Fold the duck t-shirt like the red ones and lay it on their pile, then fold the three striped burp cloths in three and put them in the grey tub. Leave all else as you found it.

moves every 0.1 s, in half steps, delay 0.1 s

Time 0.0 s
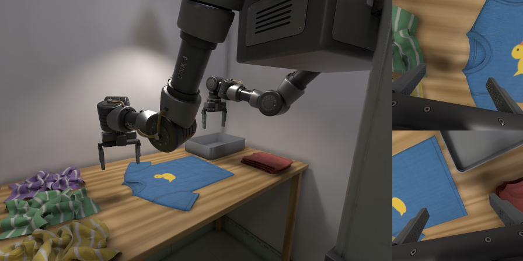C512 R525546496500600500586500550110e578510443 L432569419500600500586500550110e485522370

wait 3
Re491498495
hold
R510500495
R542500485e513524474
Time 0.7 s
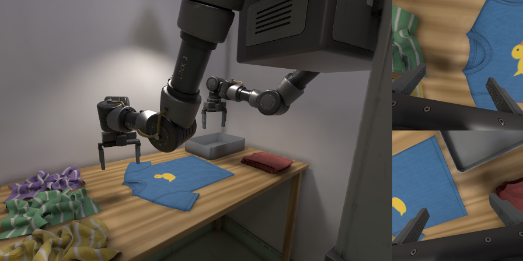C512 R524546496500600500586500550110e577510442 L432569419500600500586500550110e485522370

R562500478
R545500484
hold
hold
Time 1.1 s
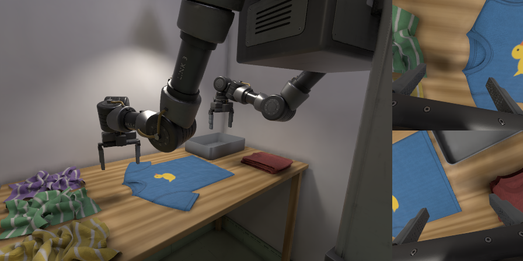C512 R533546493500600500586500550110e580515436 L432569419500600500586500550110e485522370

hold
hold
hold
hold
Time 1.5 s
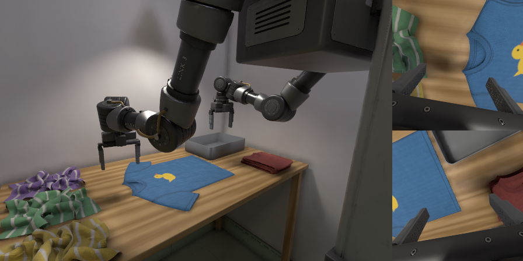C512 R533546493500600500586500550110e580515436 L432569419500600500586500550110e485522370

R508510497501506501500
R517526497503514503500
R527540495504522504500
R534548493506530505500
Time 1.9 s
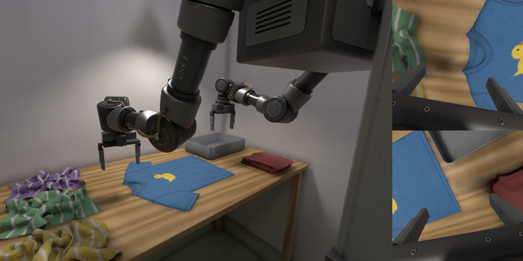C512 R535549492499600501589500546110e582517435 L432569419500600500586500550110e485522370

R538546492506532505500
R542538493506532505500
R542526493506532505500
R542516493504532504500
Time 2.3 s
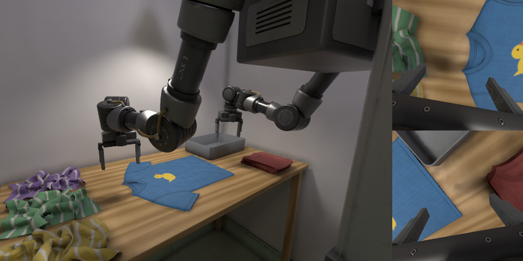C512 R543558491496600506597502525110e592523430 L432569419500600500586500550110e485522370

R541508492502532504500
R542506493500532506500
R544506494500532506500
R547506494500532506500
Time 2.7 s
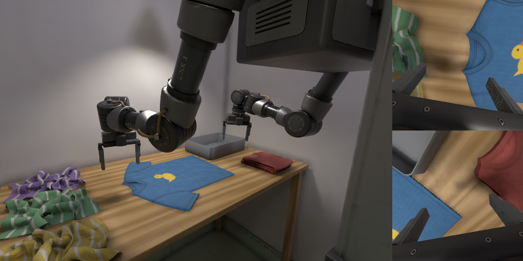C512 R552560489494599509600506501110e599527424 L432569419500600500586500550110e485522370

R547504494502532504500
R548502493500532503500
R549502494499532504500
R548502496500532506500
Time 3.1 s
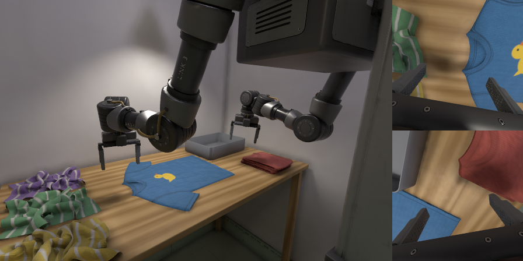C512 R561561488493599511597509480110e606530419 L432569419500600500586500550110e485522370

R548504496502532504500
R551502496502532504500
R552500497500532506500
R552500497500532506500
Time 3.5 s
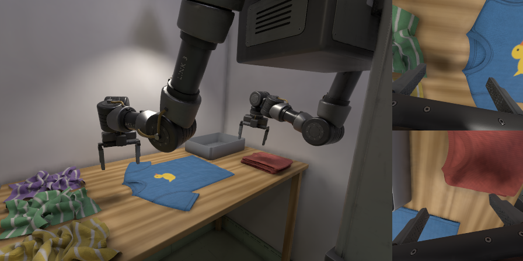C512 R573562487492599513588513455110e612532415 L432569419500600500586500550110e485522370

R542502499500526503500
R531502499500518503500
R517500499500510500500
hold
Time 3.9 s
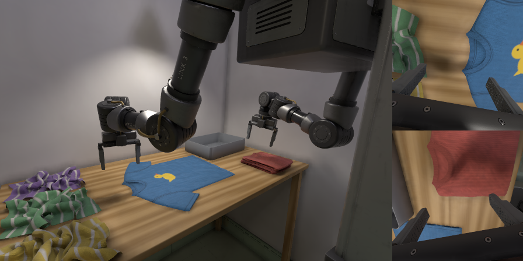C512 R582562487491598515577516438110e616533411 L432569419500600500586500550110e485522370

R500500500500500500500
hold
hold
R490496502503494497500 L499494510501500501500
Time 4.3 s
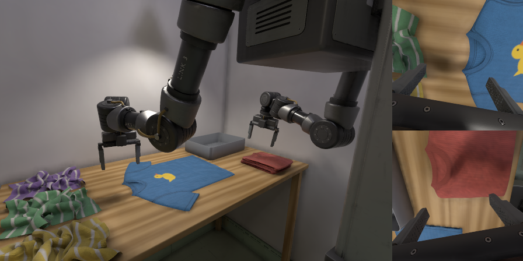C512 R583562487491598515576516437110e616533410 L432569419500600500586500550110e485522370

R480494506507488496494 L496490521504498504494
R468490511511482491500 L493484537509498505500
R459488514514476488489 L492480547510498507490
R455486516515474490500 L490478551512498508500
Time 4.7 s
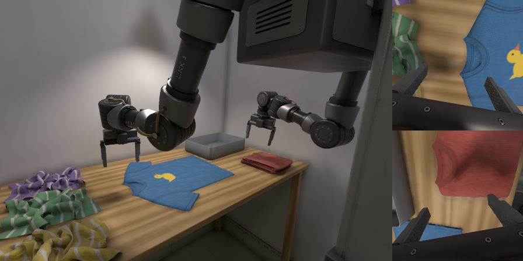C512 R580561488493598518580516442105e618532413 L432568422498600502586501551104e484522371

R451484517515474490495 L492478550512496508496
R450484516515474490500 L492478550513496507500
R448484517515474490496 L490478551513498507496
R445484517512474490500 L489478550512498508500
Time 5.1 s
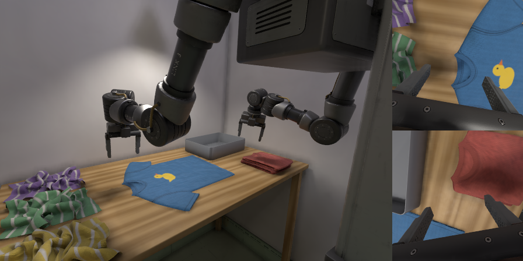C512 R568558491498596529592514463094e621530423 L430562434492599511585501553095e481519373

R443484520512474490495 L492478550512498508496
R440482520515472490500 L490478551512498508500
R440482520515472490495 L489476550512498508495
R440482520515474490500 L492476550513496507500
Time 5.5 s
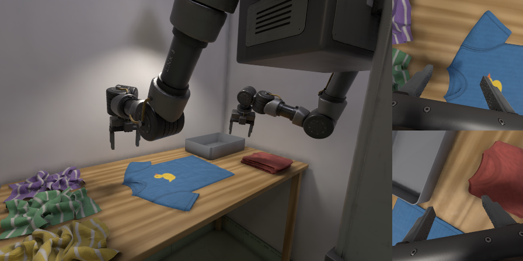C512 R556554496499592539598508483085e619527434 L427558445486597519584502555087e476517375

R438480522515474490495 L492476550513496507496
R436480522512476493500 L490478548512498508500
R430482522510478495495 L490476551512498508496
R428482521508480497500 L490476551512498508500
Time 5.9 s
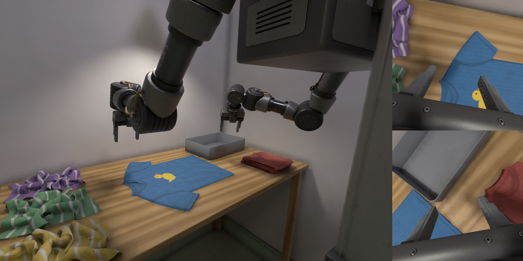C512 R543550500497587549600502502075e614521445 L425553456480594527582501557078e472514376

R427480522507482501494 L490478548512498508496
R426480524506484503500 L492476550512498508500
R423480524506484503495 L492476550513498507495
R422480525506484503500 L492476550513498507500
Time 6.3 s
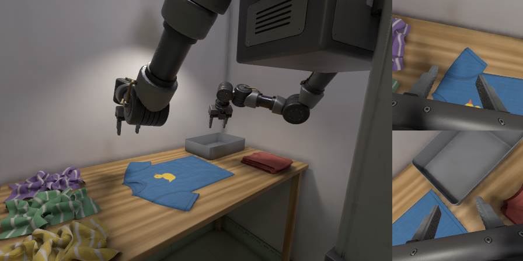C512 R527546505491585553599500516064e603515452 L423548467474590534581502558070e467509379

R417480527506484503494 L492476550512498508496
R416478528507484501500 L490476548512496508500
R415478530507484501494 L490476548512496508496
R412478530506484503500e433442522 L492476550512498508500
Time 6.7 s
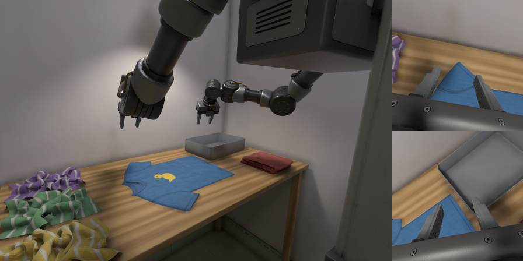C512 R509542511484582555596500527053e591507457 L421543478468585541580501560061e464505383

R413478528506486503497 L490474548512498508500
R429480523506488503500 L493480540510498507500
R450486516503490503500 L497486527507498504500
R473492508 L499490513
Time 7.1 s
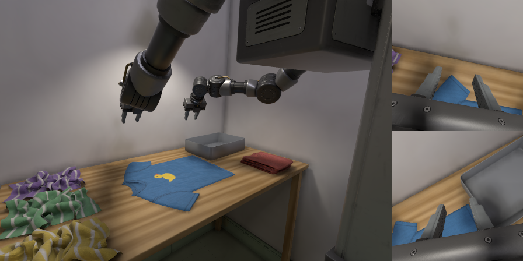C512 R492538517478579557593499537044e577495460 L419538488463580547579500562057e462499388

L502496504501500501497
hold
hold
R500500500
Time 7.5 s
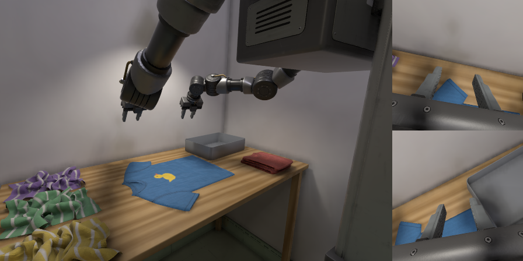C512 R488537518476579556592500539044e574492460 L419537489462579548578500562055e462498389

hold
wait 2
R500502500 L501502499
R500510500e500510500 L500510500e494508500
R500522500e501524501 L500522500e494520500
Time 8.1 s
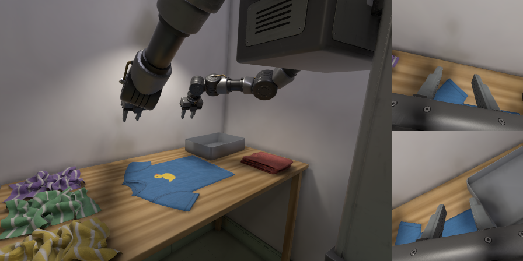C512 R488537518476579556592500539044e574492460 L419537489462579548578500562054e462498389

R500536500e501536501 L499534499e497534500
R500544500e500540500 L500544500e500540500
R500552500e500542497 L500552500e500542500
R500548500e499542499 L500548500e501542501
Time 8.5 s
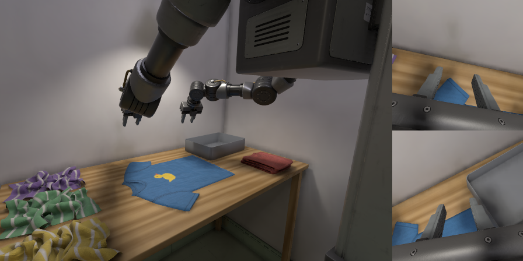C512 R488544518476579556592500539044e574499460 L419544489462579548578500562054e461505389

R501542499e500542500 L500542500e500542500
R501538499e501542501 L501540499e500542500
R501540501e500542500 L501540499e500540500
R501542501e500540500 L500542500e500540500
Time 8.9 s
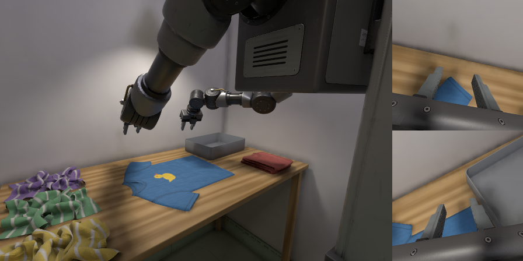C512 R488553518476579556592500539044e574508460 L419553489462579548578500562054e462514389

R500540500e500540500 L500540500e500540500
R500538500e500540500 L500538500e500540500
R500538500e500540500 L500536500e500540500
R501540499e500540500 L500538500e500540500
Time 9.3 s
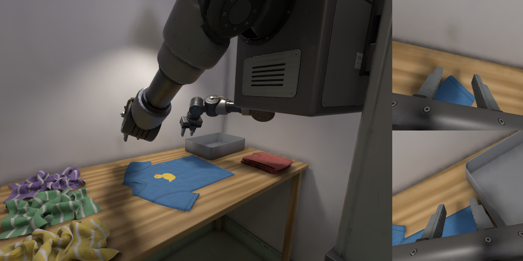C512 R488563518476579556592500539044e574516460 L419563489462579548578500562054e462522389

R500538500e500540500 L500538500e500540500
R500540500e500542500 L501542499e500542500
R500540500e500542500 L500540500e500542500
R500542500e500542500 L500542500e500540500
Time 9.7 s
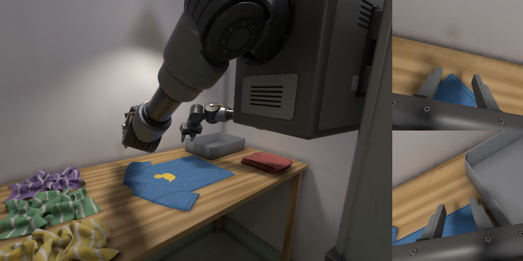C512 R488572518476579556592500539044e574525460 L419572489462579548578500562054e462531389

R500540500e500540500 L500540500e500540500
R501534499e501540501 L500534500e500540500
R501524499e500538503 L500524500e499538501
R500514500e500524503 L501514499e499524501
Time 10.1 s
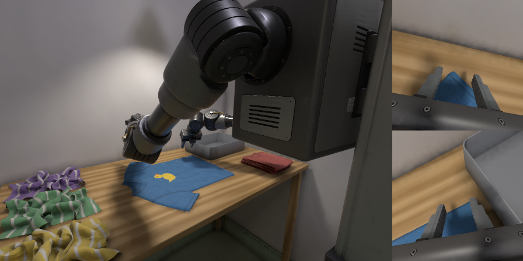C512 R488579518476579556592500539044e574534460 L419580489462579548578500562054e462540389

hold
hold
L500500500
hold
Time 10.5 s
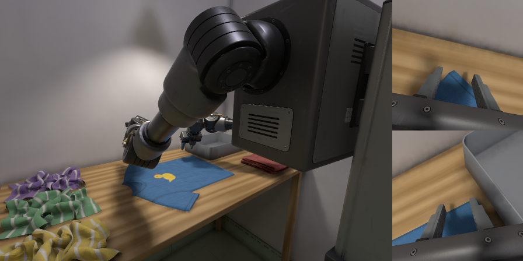C512 R488582518476579556592500539044e574537460 L419582489462579548578500562054e461543389

hold
R501508501500502500500 L501506501
R501514501 L500512503
R501520501500506500500 L500520506
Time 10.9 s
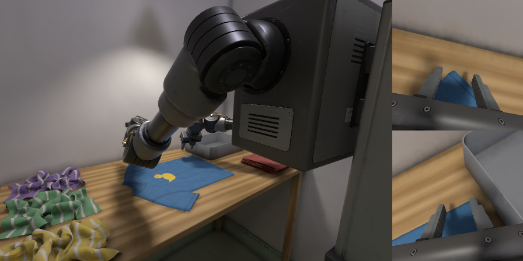C512 R488582519476579556592500539044e574537460 L419582490462579548578500562054e461543389

R502526504500508500500 L499526507
R502528504500508500500 L499528504
R501528501500506500500 L499528501
R501526501500506500500 L501530501
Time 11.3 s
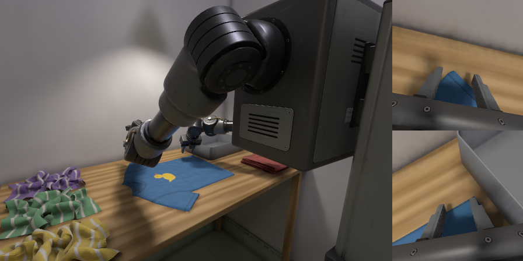C512 R489588519479579557594500534044e572537459 L419587491461579548578500562054e462542390

R503526500501504499500 L501528501
R500522500 L500522500
R500516500 L500516500
R500508500
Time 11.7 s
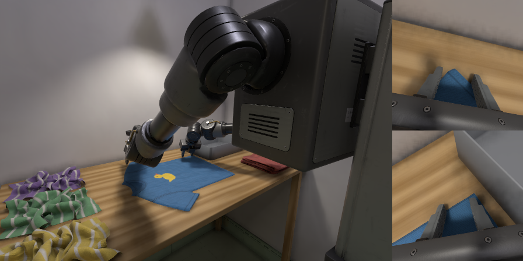C512 R489593519481579558595500531044e570536457 L419593491462579548578500562054e463542391

hold
L500500500
hold
hold
